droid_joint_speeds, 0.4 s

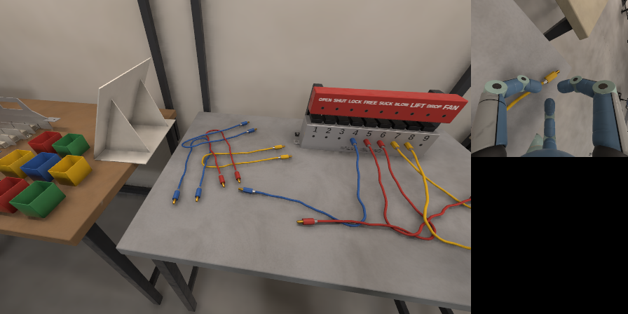R joints 44 12 96 -34 50 145, 313 -471 912, -19 -60 -78, -94 -12 32, 28, tips 0 -22 133, 19 11 133, -19 11 132. Torso joints 66. Base. Camera 92 222 1318, 75 11 -66, 14 -99 0

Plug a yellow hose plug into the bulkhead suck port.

[0.10, 0.23, -0.12, -0.04, 0.02, 0.19, 0.80, 0.000, 0.000, 0.000, 0.000, 0.000, 0.000, 0.000, 0.000, 0.000, 0.000, 0.000, 0.000, 0.000]
